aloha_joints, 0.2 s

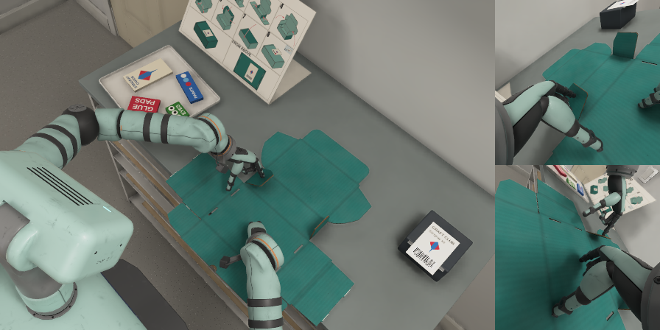R joints 28 18 -35 109 51 -90 34, 435 -26 11, 0 1 -100, 73 68 0, 62, tips 13 -11 103, 13 90 103, 5 37 62. L joints 51 44 -49 95 75 -69 64, 530 101 51, -20 -28 -94, -96 26 13, 61, tips 13 11 103, 13 -89 104, 5 -37 63. Torso joints 250. Base. Camera 77 -314 1110, 39 36 -85, 72 -69 4
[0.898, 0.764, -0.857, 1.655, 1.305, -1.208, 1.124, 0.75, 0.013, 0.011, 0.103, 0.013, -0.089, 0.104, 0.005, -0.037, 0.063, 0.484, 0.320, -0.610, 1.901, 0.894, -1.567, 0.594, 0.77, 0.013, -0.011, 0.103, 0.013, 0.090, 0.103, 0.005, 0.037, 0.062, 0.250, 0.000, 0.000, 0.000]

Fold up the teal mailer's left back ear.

[0.900, 0.707, -0.888, 1.599, 1.258, -1.195, 1.096, 0.75, 0.013, 0.011, 0.103, 0.013, -0.089, 0.104, 0.005, -0.037, 0.063, 0.479, 0.321, -0.610, 1.894, 0.890, -1.546, 0.583, 0.58, 0.014, -0.006, 0.104, 0.013, 0.088, 0.104, 0.005, 0.037, 0.063, 0.250, 0.000, 0.000, 0.000]
